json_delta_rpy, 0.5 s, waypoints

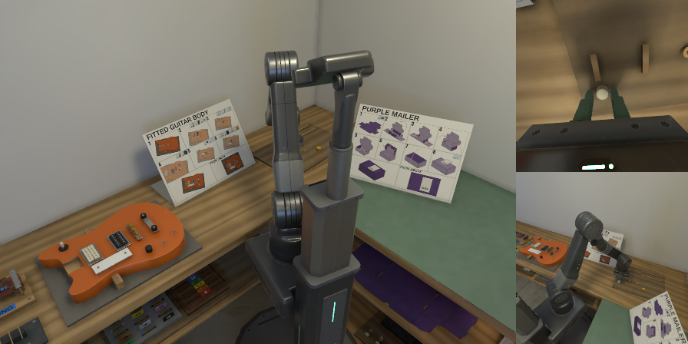R 456 -205 896, 0 0 -100, 25 -97 0, 29. Base. Camera -783 451 1869, 75 -31 -59, -40 -91 -4

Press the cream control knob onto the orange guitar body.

{"arm": {"position": {"x": 0.1, "y": -0.5, "z": -11.2}, "rotation": {"roll": -0.1, "pitch": 0.0, "yaw": 0.1}, "grip": 0.00}, "base": {"forward": 0.3, "left": 0.0, "turn_left": 0.0}}
